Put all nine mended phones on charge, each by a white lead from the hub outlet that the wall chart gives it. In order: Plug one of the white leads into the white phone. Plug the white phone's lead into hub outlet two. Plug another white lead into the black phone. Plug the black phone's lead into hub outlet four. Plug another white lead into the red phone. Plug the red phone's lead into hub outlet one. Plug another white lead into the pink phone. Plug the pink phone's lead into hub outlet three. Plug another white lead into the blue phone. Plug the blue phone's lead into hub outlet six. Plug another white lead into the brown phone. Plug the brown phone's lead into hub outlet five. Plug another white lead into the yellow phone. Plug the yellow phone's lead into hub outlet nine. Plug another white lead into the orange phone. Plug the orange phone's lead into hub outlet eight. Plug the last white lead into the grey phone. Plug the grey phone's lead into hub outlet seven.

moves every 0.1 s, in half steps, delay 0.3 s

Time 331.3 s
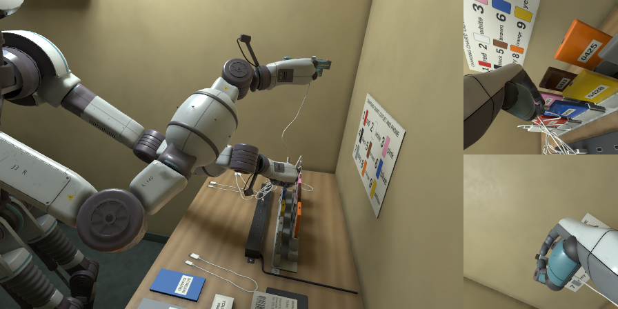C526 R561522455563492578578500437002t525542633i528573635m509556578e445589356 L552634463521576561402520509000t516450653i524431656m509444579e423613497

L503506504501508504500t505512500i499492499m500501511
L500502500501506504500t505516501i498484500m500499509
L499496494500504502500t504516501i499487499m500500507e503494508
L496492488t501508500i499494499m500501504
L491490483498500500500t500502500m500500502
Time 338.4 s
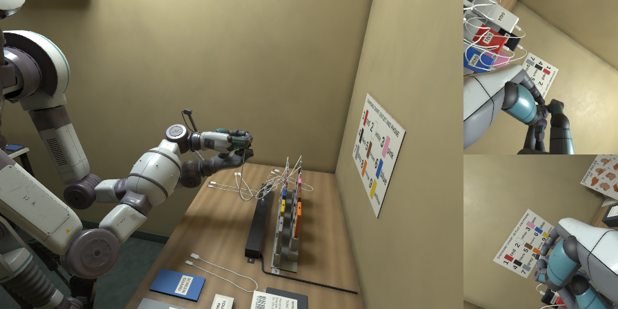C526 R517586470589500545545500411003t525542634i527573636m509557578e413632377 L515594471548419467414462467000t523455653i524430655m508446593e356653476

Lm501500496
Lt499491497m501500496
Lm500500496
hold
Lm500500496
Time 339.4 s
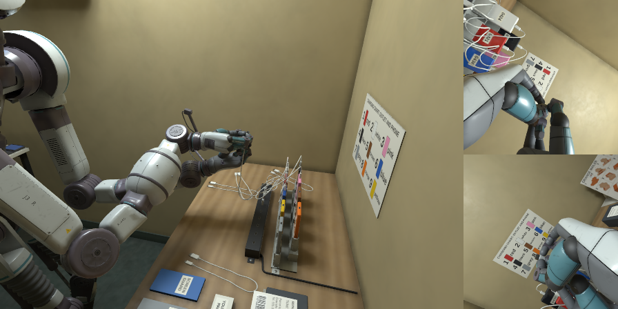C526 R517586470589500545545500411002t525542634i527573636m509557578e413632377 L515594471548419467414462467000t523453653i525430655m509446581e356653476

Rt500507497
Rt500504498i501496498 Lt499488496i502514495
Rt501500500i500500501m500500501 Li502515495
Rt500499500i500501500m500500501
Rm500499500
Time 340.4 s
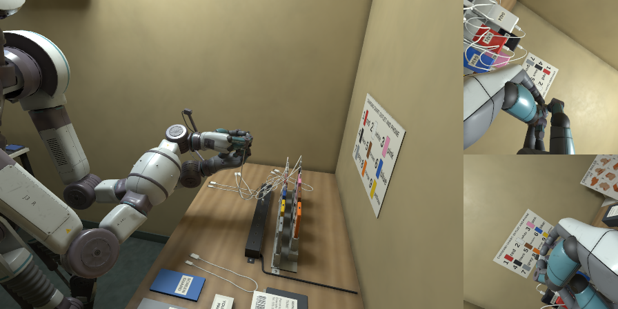C526 R517586470589500545545500411005t526541634i527575636m509558579e413632377 L515594471548419468414462467000t523453653i524430655m509444578e356653476

Ri500500499m500498500
R498502502i500499500
R494502501
R490498497
R485496492
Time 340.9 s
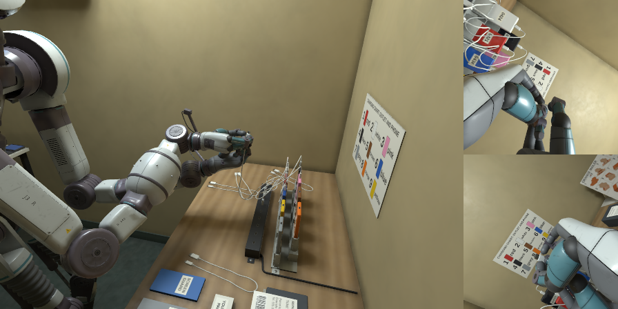C526 R517586470589500545545500411011t525537634i526579635m509557579e413632377 L515594471549419468414462467000t523453653i524430655m509444578e356653476

R477490479 L500502500504500497500t499490497i502513496
R466488462i500501500m500499506 L500508502510502497500t499494498i501508497
R457488442t499500500m500499507e478510445 L501518504519506493500t499495499i501507498m500500501
R451488424m500500507e473508423 L501526508531510487500
R453490410496498499500m500500507e468502402 L503534510540512484500t499493498i501508497e520496598
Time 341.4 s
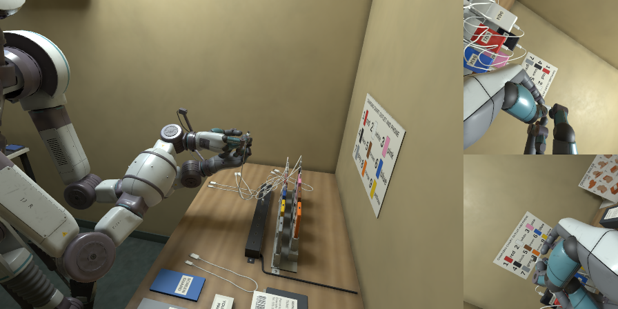C526 R511584465589500545545500411010t525537634i526579636m509556580e409634373 L515594470547419465413464466000t523453653i524430655m509444578e356653478

R461494401490494497500m500500506e465492382 L507536509548516483500t500493498e530488607
R476500390483492494500m500499505e463476360 L509540507554518482500t500492497i502509497e537480618
R487504385479490493500i500500499e461458344 L509540509556518482500t500490497i502511497e542470621
R493508382477488493500e454442339 L510538511556518484500t500489496i502512496e543468601
R495514382475486496500m500500501e425454357 L509536509556518484500t500488496i502514495e544464582
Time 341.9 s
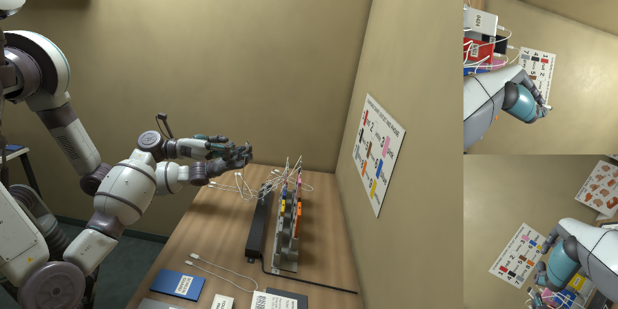C526 R500583440588502548548492412010t524537634i526579636m509555591e401633344 L515603470530434431406490468000t522454653i524430655m509444579e363651503

R495516382473486498500e393478388 L509536505556516484500t500486496i502515495e547460584
R493516384473486498500e378486411 L509534505557516486500t501486496m500500499e545452590
R493520384474486500500e379480419 L509534507557516488500
R495522385472486500500e403442403 L509530505559514489500
R497530385470484502500e419418399 L508532501559512489500
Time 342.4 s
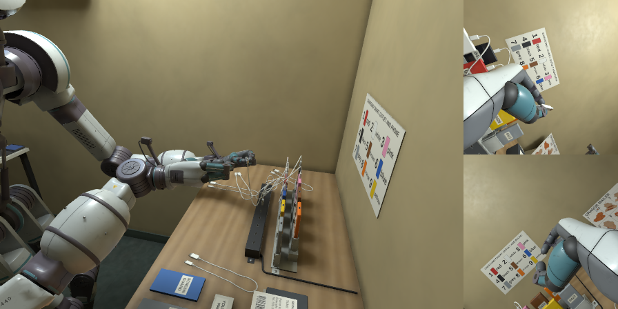C526 R499587409581512557557470424009t524537634i526579635m509554593e378623309 L517615470510475404402517486000t522454653i524431655m509444579e374641527

R498534387468484505500e431400401 L508530499559512489500
R497542393465484509500e442390409 L508530497559512491500
R497542399461482512500e460376417 L506522499560510493500
R498542415462482516500e485360425 L506518497560506493500
R500542433464484517500e509356438 L503518492560504493500
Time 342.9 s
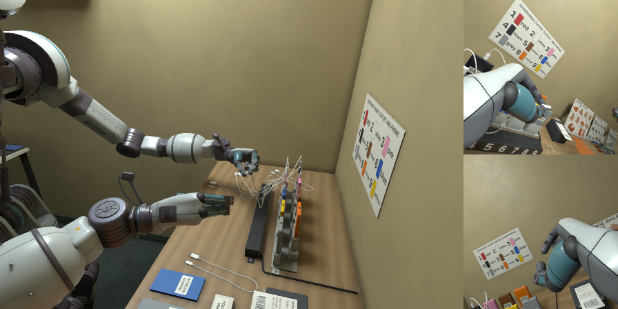C526 R497596379571533562569452446009t524537634i526579635m509554593e357600282 L518626470498528404404527510000t522454653i524431655m509444578e385625548

R503530453470488515500 L504510489560502493500
R502524469477492511500 L504514489560500493500
R500514484487496508500 L502514488560500493500
R499502494 L502510488560498493500
L502514486560494493500e539470492
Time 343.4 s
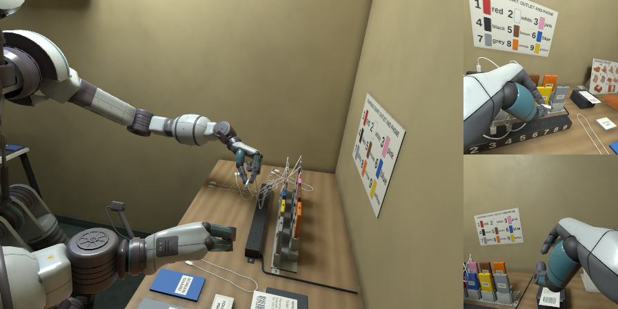C526 R497607363557559557581449471009t524537634i526579635m509554593e357569269 L519633469498575433406522528000t522454653i524431655m509444578e395605562

L502516484559490491500
L503518481559488489500
L506516483559488489500
L507526479559486489500
L510534472559484489500
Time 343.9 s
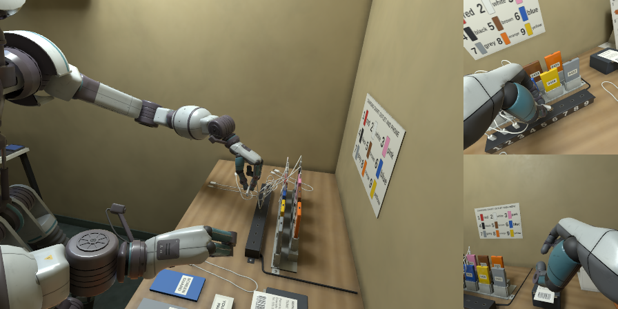C526 R497608362556561556582450472009t524537634i526579635m509554593e358566268 L520639467506598482406512531000t522454653i524431655m509444578e405598560

L517544463555484488500
L524554458549484487500e553512405
L525554460541488490500
L524546468529492492500
L517536477518494495500
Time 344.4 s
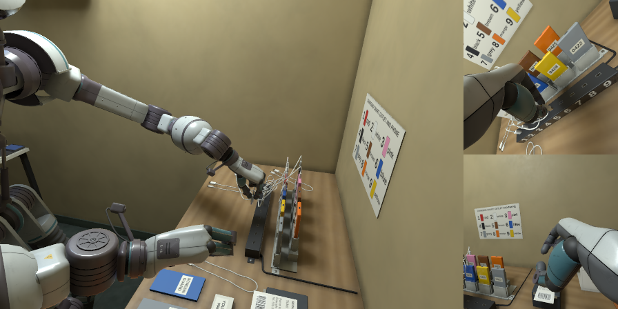C526 R497608362556561556582450472009t524537634i526579635m509554593e358566268 L525649462515593533403508521000t522454653i524431655m509444578e419600540

L508524489
L503512495502500500500
Lt501488496i502512495
L500504498t500493498i501508497
Lt500494498i501506498m500500501
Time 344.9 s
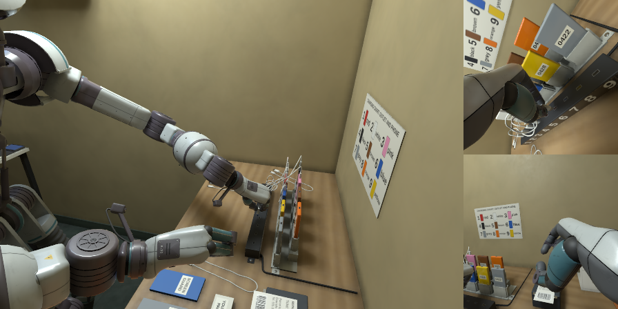C526 R497608362556561556582450472009t524537634i526579635m509554593e358566268 L529657458517587547402509518000t522454653i524431655m509444578e423602528

Li501507498
hold
L501502504496498499500
L501504506485494496500
L501506508479492495500
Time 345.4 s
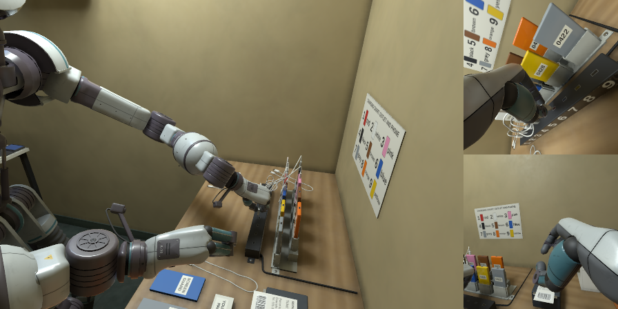C526 R497608362556561556582450472009t524537634i526579635m509554593e358566268 L529657457517587547402509518000t522454653i524430655m509444579e423602527

L501506510477492495500
L501504508482496499500
L503506508488498500500
L505504507492500501500
L505506507496500501500
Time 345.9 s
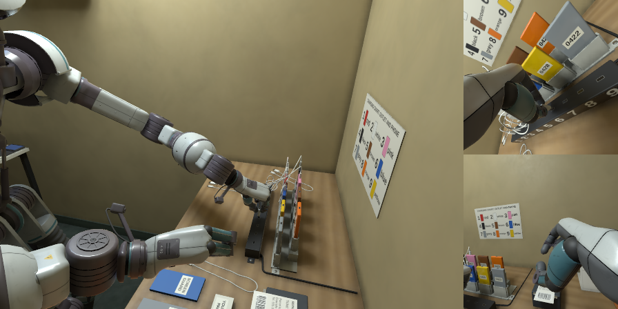C526 R497608362556561556582450472009t524537634i526579635m509554593e358566268 L529659459517593533402514510000t522454653i524430655m509444579e419605531

L505504505
L503506504
L500504498508500499500
L497506492520500495500e514494482
L496506484525500492500i501508497
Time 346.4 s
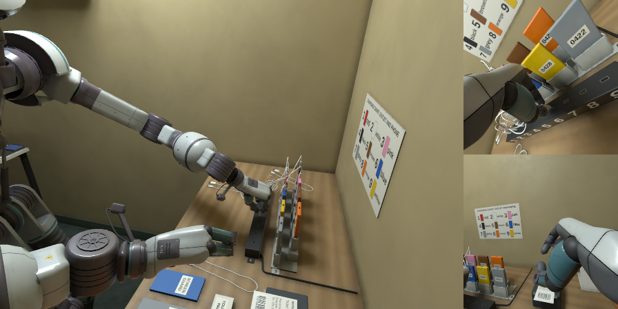C526 R497608362556561556582450472009t524537634i526579635m509554593e358566268 L531660460517594530402515509000t522454653i524430655m509444579e418606532

L496508484527500490500t501492498i502510497
L496508488519500493500t501491497i502511496
L497506496t502489497i502512496
Lt502488496i502513495
Lt502487496i502515495
